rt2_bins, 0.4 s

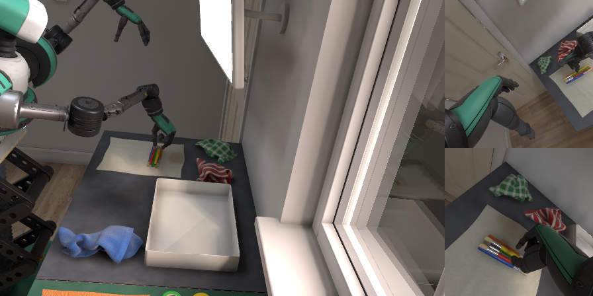R 548 171 60, -24 2 -97, 97 -4 -24, 8, tips 15 31 124, 15 63 125, 6 43 74, -10 41 65, -21 39 60. L 392 433 380, 0 0 -100, -100 0 0, 96, tips 15 12 123, 21 -106 124, 4 -106 125, -13 -107 122, -28 -104 102. Base. Camera 620 -1323 808, 10 89 -44, 99 -5 13

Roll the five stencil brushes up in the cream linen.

0 141 110 145 127 114 132 221 128 125 128 128 131 128 128 128 128 128 128 128 128 128 128 128 128 128 128 128 128 0 128 128 128 128 128 128 128 128 128 128 128 128 128 128 128 128 128 128
